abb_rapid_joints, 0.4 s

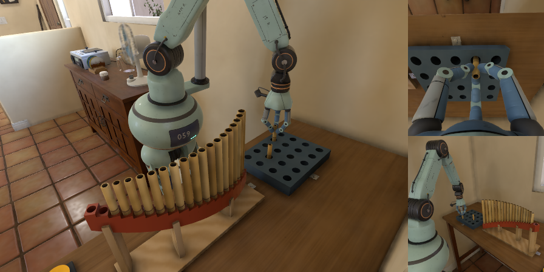R joints -30 27 119 -8 28 -25, 349 214 84, 0 -1 -100, 47 88 -1, 7, tips 0 -12 146, 10 6 146, -10 6 145. Torso joints 287. Base. Camera 780 -421 520, -69 50 -52, 62 79 -7
MoveAbsJ [-30.3,27.2,119.3,-8.3,28.0,-24.7], vmax, fine, tool0;
g_MoveTo 7.4;
Set_thumb [0.0,-11.9,146.1];
Set_index [10.1,6.1,146.1];
Set_middle [-9.9,5.6,145.5];
Set_torso [286.7];
Set_base [0.0,0.0,0.0];

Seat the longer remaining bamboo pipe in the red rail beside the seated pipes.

MoveAbsJ [-30.1,20.8,119.3,-6.8,34.3,-26.6], vmax, fine, tool0;
g_MoveTo 0.0;
Set_thumb [0.0,3.9,137.3];
Set_index [-10.9,-6.5,131.5];
Set_middle [9.8,-5.6,132.0];
